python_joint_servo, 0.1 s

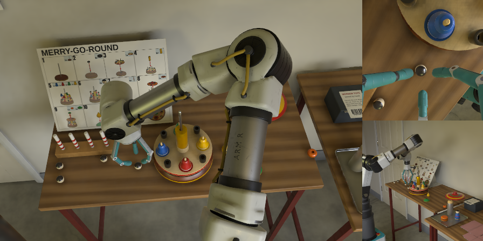R joints 129 26 -128 125 105 -58 -91, 494 -63 67, -1 -1 -100, -100 7 0, 35, tips 0 -24 200, 21 12 200, -20 12 199. Torso joints 263. Base. Camera -40 -152 979, 58 -7 -81, -18 -98 -4
arm.servo_j([2.258, 0.459, -2.227, 2.181, 1.827, -1.009, -1.594])
arm.gripper.move(0.035)
arm.move_thumb(0.000, -0.024, 0.200)
arm.move_index(0.021, 0.012, 0.200)
arm.move_middle(-0.020, 0.012, 0.199)
torso.move(0.263)
base.move(0.000, 0.000, 0.000)

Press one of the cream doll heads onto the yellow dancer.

arm.servo_j([2.211, 0.461, -2.232, 2.182, 1.757, -0.994, -1.559])
arm.move_middle(-0.021, 0.012, 0.199)
